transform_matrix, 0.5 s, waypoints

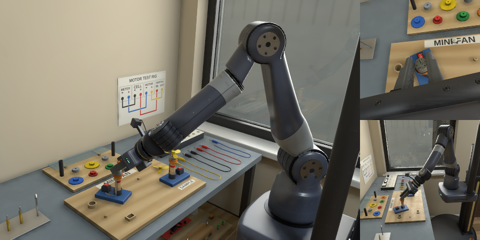R 510 302 121, 74 15 -66, 20 -98 0, 23. Base. Camera -148 860 586, 57 -75 -33, -78 -62 6
matrix: 0.647 0.197 0.736 0.510 0.132 -0.980 0.147 0.302 0.751 0.002 -0.660 0.121; gripper: 0.023
base: 0.000 0.000 0.000

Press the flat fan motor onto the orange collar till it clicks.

matrix: 0.657 0.198 0.728 0.506 0.134 -0.980 0.146 0.300 0.742 0.001 -0.670 0.112; gripper: 0.001
